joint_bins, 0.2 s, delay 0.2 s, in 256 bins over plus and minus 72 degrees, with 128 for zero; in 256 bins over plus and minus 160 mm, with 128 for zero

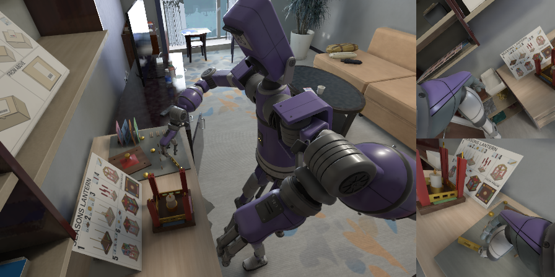R joints 63 66 -77 105 66 -35 26, 436 -217 70, -12 20 -97, 93 36 -4, 16, tips 15 31 124, 24 62 125, 6 62 125, -10 40 66. L joints 86 107 -39 103 103 -86 2, 300 500 463, 0 0 -100, -100 0 0, 96, tips 15 12 123, 21 -106 124, 4 -106 125, -13 -107 122. Torso joints 518. Base. Camera 414 689 893, -15 -76 -63, -97 23 -4

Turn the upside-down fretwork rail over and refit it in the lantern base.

126 126 129 133 114 120 135 43 128 128 128 128 128 128 128 128 128 128 128 128 128 128 128 128 128 128 128 255 128 128 128 128 128 128 128 128 128 128 128 128 128 128 128 128
